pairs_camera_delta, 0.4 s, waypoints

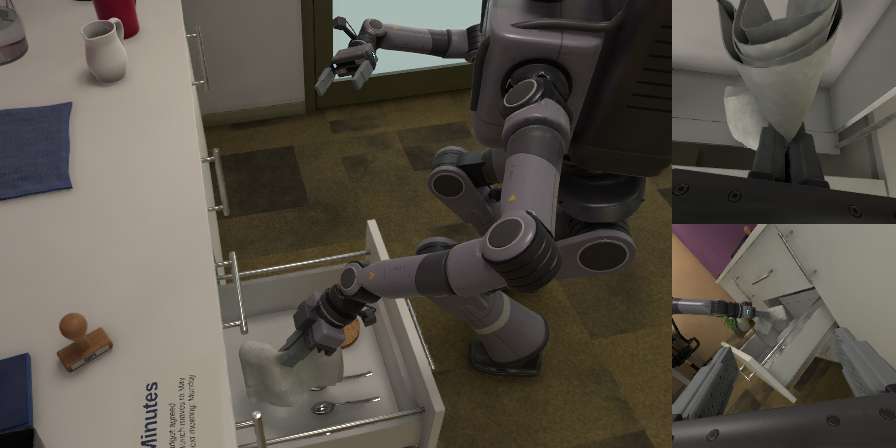R 6 -318 1500, -40 72 -57, -81 2 59, 94. L -84 233 1159, -61 66 43, 21 66 -72, 8. Camera 1181, 0 -69 -73

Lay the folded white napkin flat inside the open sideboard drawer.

R: position x=+0 y=+0 z=+0 | L: position x=-53 y=+47 z=+38 rotation rx=+3.0 ry=-1.1 rz=+1.1 grip=+1
